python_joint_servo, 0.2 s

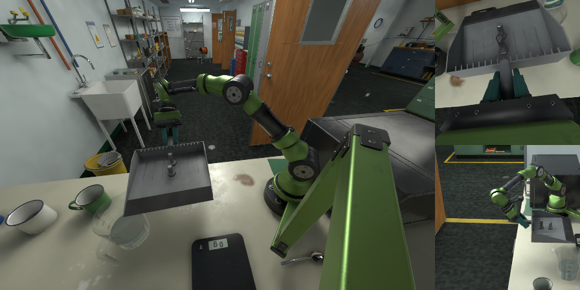R joints -11 46 -3 58 -14 132 2, 433 183 207, -50 45 -74, 68 74 -1, 26. Camera 31 431 558, 46 -63 -63, -81 -59 0
arm.servo_j([-0.186, 0.798, -0.061, 1.007, -0.247, 2.312, 0.038])
arm.gripper.move(0.026)

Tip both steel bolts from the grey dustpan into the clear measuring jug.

arm.servo_j([-0.184, 0.783, -0.122, 1.032, -0.094, 2.220, 0.179])
arm.gripper.move(0.000)
